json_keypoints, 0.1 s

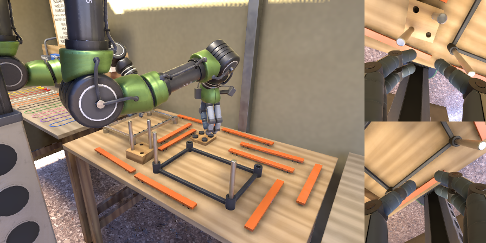R 402 -251 242, -1 -2 -100, -55 -83 2, 26, tips 0 -22 145, 12 21 146, -12 21 146. L 386 80 224, 0 0 -100, 26 -96 0, 26, tips 0 22 145, 12 -21 146, -12 -22 146. Base. Camera -206 -628 557, 72 58 -38, 62 -78 -1
{"right": {"points": [403.2, -248.6, 362.0, 414.8, -232.1, 241.5, 389.5, -270.3, 242.6], "thumb": [0.0, -21.9, 145.1], "index": [11.5, 21.1, 146.3], "middle": [-11.5, 21.0, 146.2]}, "left": {"points": [386.3, 79.2, 343.8, 392.3, 57.4, 223.7, 380.1, 101.9, 223.8], "thumb": [0.0, 22.1, 145.2], "index": [11.5, -20.8, 146.2], "middle": [-11.5, -21.6, 146.4]}, "base": [0.0, 0.0, 0.000]}

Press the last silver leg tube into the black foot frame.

{"right": {"points": [413.9, -207.5, 363.6, 424.7, -187.8, 243.5, 402.4, -228.1, 243.7], "thumb": [0.0, -22.2, 145.2], "index": [11.5, 21.3, 145.7], "middle": [-11.5, 21.1, 146.2]}, "left": {"points": [388.6, 121.9, 325.2, 394.5, 100.4, 205.1, 382.4, 144.4, 205.3], "thumb": [0.0, 22.3, 145.1], "index": [11.5, -20.8, 146.3], "middle": [-11.5, -21.8, 146.8]}, "base": [0.0, 0.1, 0.000]}
